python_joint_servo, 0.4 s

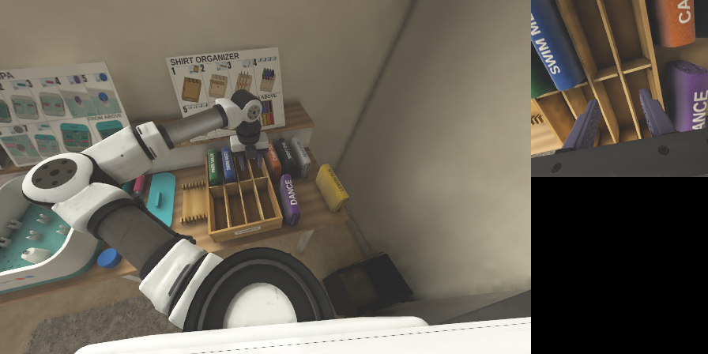R joints -62 99 86 118 80 89 117, 669 17 179, 1 0 -100, 11 -99 0, 50. Torso joints 637. Base. Camera 245 -5 643, 62 -4 -78, -7 -100 0
arm.servo_j([-1.081, 1.737, 1.494, 2.058, 1.398, 1.560, 2.045])
arm.gripper.move(0.050)
torso.move(0.637)
base.move(0.000, 0.000, 0.000)

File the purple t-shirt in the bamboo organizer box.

arm.servo_j([-0.992, 1.776, 1.432, 2.235, 1.326, 1.550, 1.813])
